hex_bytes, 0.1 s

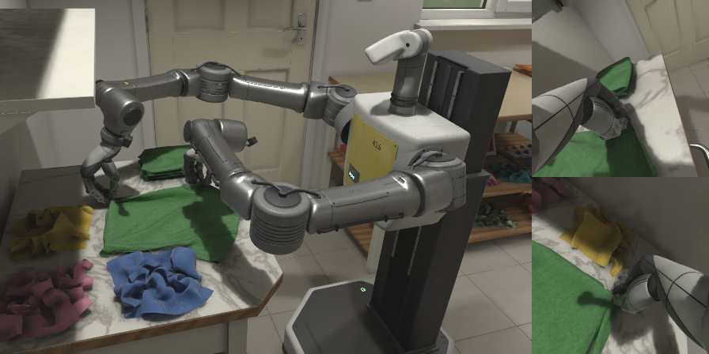R -363 631 1002, 25 97 6, -94 25 -22, 0, tips 18 48 132, 25 63 135, 6 61 134, -11 58 131. L -143 642 1104, -6 100 7, 70 10 -71, 1, tips 18 -47 131, 24 -63 134, 6 -64 134, -11 -62 131. Base. Camera 1457, 2 49 87, 100 -5 0

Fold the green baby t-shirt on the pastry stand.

800800800800800800FFF8008008008008008008008008008008008007F6800808800800800FFF7FF7E87FE80080080080280F7FD800800800800800800
